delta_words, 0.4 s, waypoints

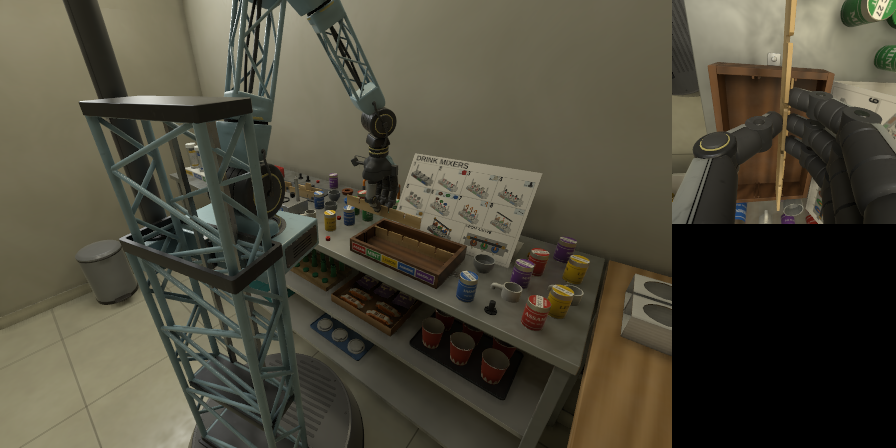R 133 416 938, 6 99 11, 65 -12 75, 0, tips 0 -12 176, 30 11 178, 0 10 178, -30 10 178. Base. Camera 1367, -1 46 89, 100 3 0

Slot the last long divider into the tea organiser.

R right 46 down 16 near 83 cw 1t500512495i500494498m500493497r500493497 B500500500
